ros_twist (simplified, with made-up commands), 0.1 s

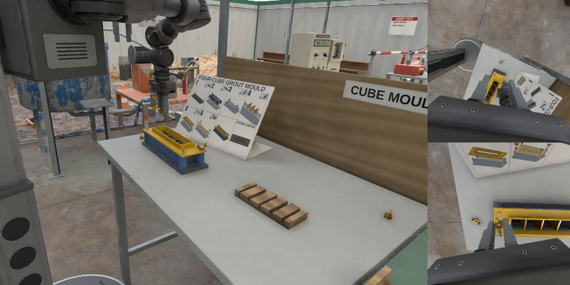R 505 26 967, 0 0 -100, -2 -100 0, 18. L 447 181 1233, 0 0 -100, 100 -8 0, 40. Base. Camera -309 -849 1277, 75 56 -36, 61 -79 4

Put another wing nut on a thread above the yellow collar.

right_twist: {linear: {x: 0.004, y: 0.006, z: -0.007}, angular: {x: 0.00, y: 0.00, z: 0.00}}
right_gripper: {position: 0.000}
left_twist: {linear: {x: 0.000, y: 0.000, z: 0.000}, angular: {x: 0.00, y: 0.00, z: 0.00}}
left_gripper: {position: 0.040}
cmd_vel: {linear: {x: 0.000, y: 0.000}, angular: {z: 0.00}}
